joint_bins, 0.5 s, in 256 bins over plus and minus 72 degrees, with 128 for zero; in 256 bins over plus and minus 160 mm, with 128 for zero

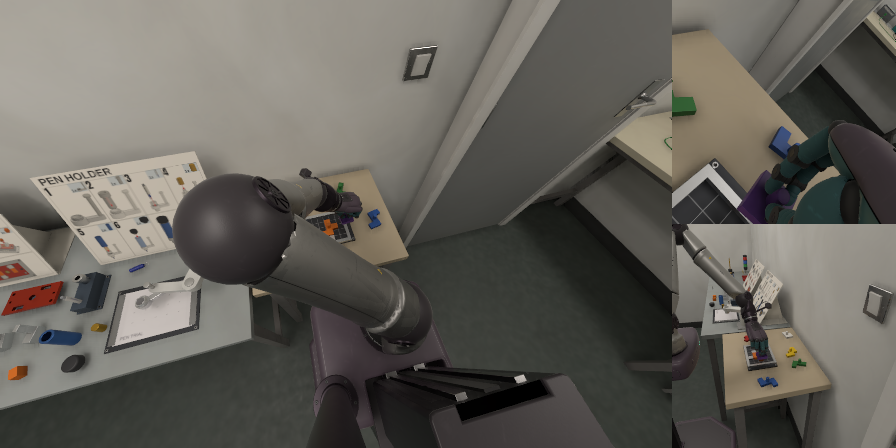R joints -72 38 -59 125 -12 34 101, 414 14 84, 2 -2 -100, 31 -95 3, 4, tips 15 36 124, 24 56 126, 6 55 125, -10 42 57, -22 42 51. Torso joints 643. Camera 8 140 714, 51 -11 -85, -22 -98 0

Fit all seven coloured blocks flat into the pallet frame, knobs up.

127 133 135 130 132 127 136 0 128 128 128 128 128 128 128 128 128 127 129 127 128 128 128 128
